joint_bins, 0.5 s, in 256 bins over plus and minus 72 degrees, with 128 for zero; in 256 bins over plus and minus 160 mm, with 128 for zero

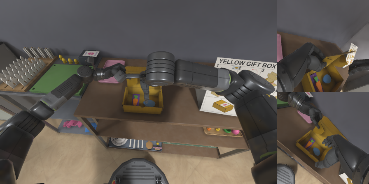R joints 79 24 -71 124 52 -105 80, 394 -25 1018, -5 -1 -100, 99 12 -5, 76, tips 15 1 124, 21 92 125, 4 92 125, -12 92 122, -28 94 108. L joints 50 37 -51 81 125 -42 6, 536 50 987, -30 -91 -29, -94 33 -5, 0, tips 12 -33 124, 20 -49 123, 3 -48 126, -12 -47 122, -27 -75 109. Torso joints 309. Base. Head 0 49. Camera 84 1 1395, 63 0 -77, 1 -100 0

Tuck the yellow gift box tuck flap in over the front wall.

150 114 126 102 137 137 119 204 128 128 128 128 128 128 128 128 128 128 128 128 128 128 128 128 128 128 127 128 128 127 0 127 129 128 128 128 128 128 128 128 128 128 128 128 130 128 130 128 128 128 128 128
